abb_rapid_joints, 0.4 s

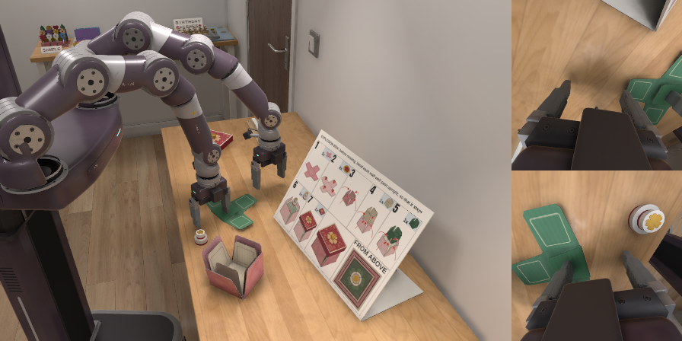R joints -41 61 29 72 1 18 89, 377 85 18, 0 1 -100, -75 -66 0, 93. L joints 5 61 38 42 1 39 -55, 547 234 51, 0 -1 -100, -75 -66 1, 94. Torso joints 823. Base. Camera 551 -922 835, -3 84 -55, 100 4 -1
T_ROB_R: MoveAbsJ [-40.8,61.4,28.6,71.6,0.9,18.2,88.9], vmax, fine, tool0;
T_ROB_R: g_MoveTo 93.4;
T_ROB_L: MoveAbsJ [5.4,61.2,37.6,42.3,0.5,38.9,-54.6], vmax, fine, tool0;
T_ROB_L: g_MoveTo 93.6;
Set_torso [822.7];
Set_base [0.0,0.0,0.0];

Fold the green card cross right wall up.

T_ROB_R: MoveAbsJ [-40.7,55.9,29.7,76.3,0.9,18.4,88.7], vmax, fine, tool0;
T_ROB_R: g_MoveTo 93.6;
T_ROB_L: MoveAbsJ [5.4,60.9,37.8,42.5,0.5,38.8,-54.6], vmax, fine, tool0;
